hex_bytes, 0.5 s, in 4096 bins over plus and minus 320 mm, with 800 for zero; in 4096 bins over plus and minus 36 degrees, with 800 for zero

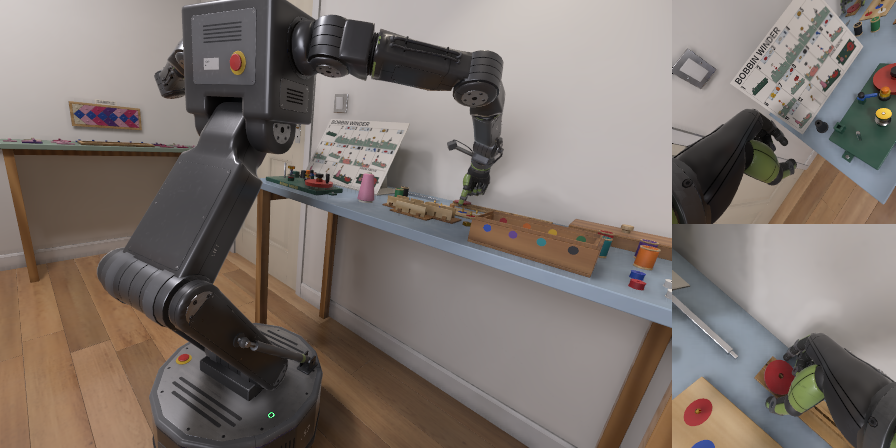R 461 183 1045, -14 99 8, 51 0 86, 43, tips 15 7 124, 15 87 125, 6 43 74, -10 40 66, -21 39 60. L -243 -10 1330, 0 100 1, -93 0 -35, 13, tips 15 -27 124, 15 -67 125, 6 -44 74, -10 -41 66, -21 -40 60. Base. Camera 1005, 3 28 96, 100 -9 0

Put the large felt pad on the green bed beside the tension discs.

7FB8017FC800800800A6A80182A8008007CF801800800800800800800800800800800800800800800800DEA800800800800800800800800800800800800800800800800800800
